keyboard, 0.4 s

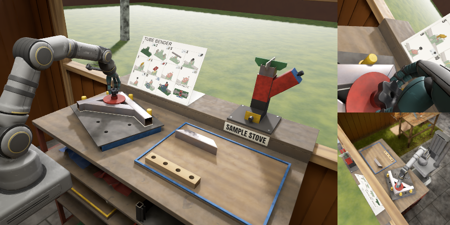R -255 477 1069, -2 99 -11, 28 11 95, 52, tips 12 7 105, 18 71 106, 4 71 105. Base. Camera 604, 2 48 88, 100 -4 0

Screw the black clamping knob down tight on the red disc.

> r1 s1 q49
